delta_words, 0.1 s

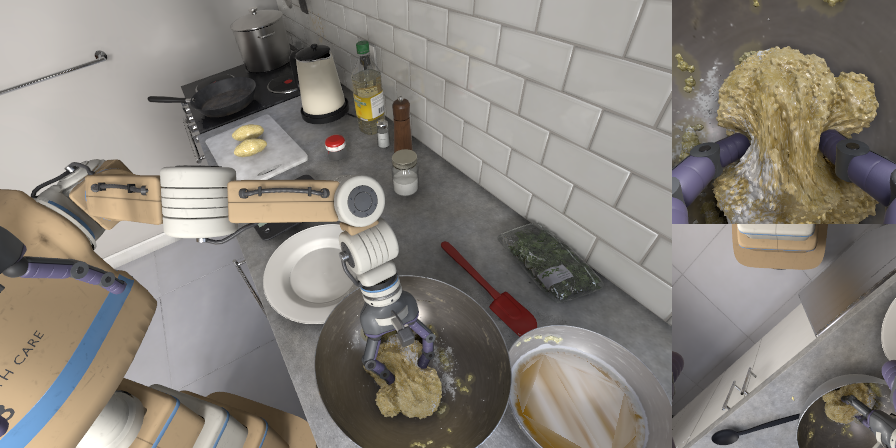R -322 281 160, 0 100 0, 33 0 94, 126, tips 0 -74 146, 0 74 147. L 11 605 246, 14 91 -39, -94 -1 -35, 44, tips 0 30 146, 0 -30 146. Camera 649, -12 70 70, 98 17 0

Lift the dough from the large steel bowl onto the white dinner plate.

R left 1 L left 4 up 33 away 7 tipaway 0 close 17t500491498i500512497
